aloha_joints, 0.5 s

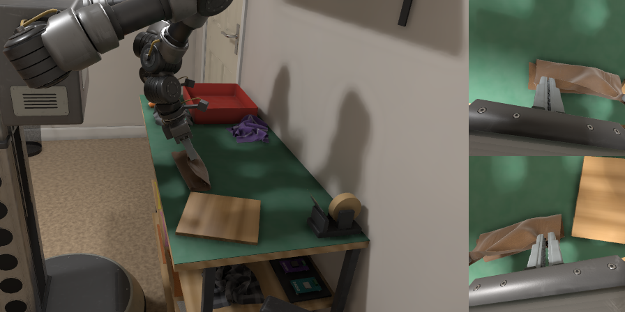R joints 117 -4 -137 139 -53 -30 42, 412 -128 101, 40 -1 -91, -2 -100 0, 7. L joints 107 -8 -117 129 -72 -22 44, 410 37 102, 40 -1 -92, -3 -100 0, 2. Torso joints 676. Base. Camera 212 -1134 608, 28 85 -44, 96 -27 8
[1.875, -0.145, -2.050, 2.249, -1.259, -0.382, 0.767, 0.02, 2.047, -0.078, -2.386, 2.421, -0.918, -0.530, 0.738, 0.06, 0.676, 0.000, 0.000, 0.000]

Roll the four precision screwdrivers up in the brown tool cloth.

[1.806, -0.236, -2.108, 2.289, -1.295, -0.462, 0.913, 0.00, 1.960, -0.213, -2.436, 2.469, -0.969, -0.648, 0.934, 0.05, 0.676, 0.000, 0.000, 0.000]
